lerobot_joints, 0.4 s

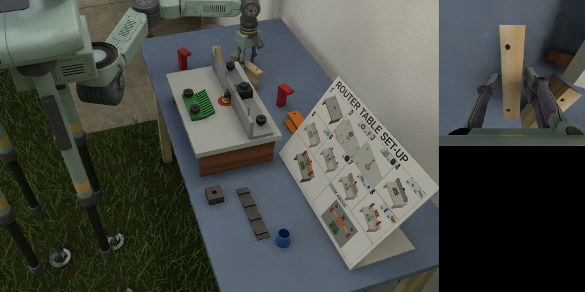R joints -62 100 95 77 80 87 59, 780 245 73, 0 0 -100, -96 -29 0, 48. Torso joints 613. Base. Camera 249 -1058 1030, 22 67 -71, 95 -30 1
{"j1.pos": -62.4, "j2.pos": 99.7, "j3.pos": 94.9, "j4.pos": 77.3, "j5.pos": 79.7, "j6.pos": 87.4, "j7.pos": 58.8, "grip.pos": 40, "t1.pos": 612.5, "forward.pos": 0.0, "left.pos": 0.0, "turn_left.pos": 0.0}

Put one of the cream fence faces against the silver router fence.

{"j1.pos": -62.4, "j2.pos": 99.6, "j3.pos": 95.0, "j4.pos": 77.4, "j5.pos": 79.8, "j6.pos": 87.2, "j7.pos": 58.7, "grip.pos": 20, "t1.pos": 612.6, "forward.pos": 0.1, "left.pos": 0.0, "turn_left.pos": 0.0}
